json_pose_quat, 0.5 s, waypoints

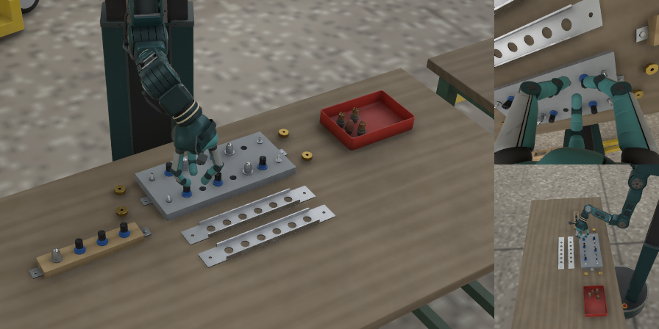R 399 104 81, -1 1 -100, -38 -93 -1, 26, tips 0 -21 153, 19 11 152, -18 11 152. Base. Camera 1784 60 1229, -77 9 -63, 8 100 4
{"arm": {"position": [0.399, 0.104, 0.081], "rotation": [0.004, -0.981, 0.192, 0.005], "gripper": 0.026, "thumb": [0.000, -0.021, 0.153], "index": [0.019, 0.011, 0.152], "middle": [-0.018, 0.011, 0.152]}, "base": [0.000, 0.000, 0.000]}

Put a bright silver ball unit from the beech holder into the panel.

{"arm": {"position": [0.504, -0.062, 0.080], "rotation": [0.001, -0.911, 0.413, 0.000], "thumb": [0.000, -0.021, 0.152], "index": [0.018, 0.011, 0.152], "middle": [-0.018, 0.011, 0.153]}}
